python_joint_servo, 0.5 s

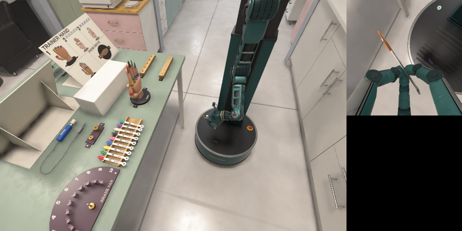R joints -16 -13 67 -58 -86 -62, 202 -112 547, -13 -38 -91, -14 92 -37, 0, tips 0 -7 152, 9 5 153, -6 3 152. Torso joints 621. Base. Camera 922 9 1556, -54 -30 -79, -41 91 -7
arm.servo_j([-0.285, -0.224, 1.163, -1.012, -1.506, -1.086])
arm.gripper.move(0.000)
arm.move_thumb(0.000, -0.007, 0.152)
arm.move_index(0.009, 0.005, 0.153)
arm.move_middle(-0.006, 0.003, 0.152)
torso.move(0.621)
base.move(0.000, 0.000, 0.000)

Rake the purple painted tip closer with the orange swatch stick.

arm.servo_j([-0.741, -0.323, 1.176, -0.700, -1.722, -0.788])
arm.move_thumb(0.000, 0.005, 0.145)
arm.move_index(-0.009, -0.005, 0.142)
arm.move_middle(0.008, -0.005, 0.142)
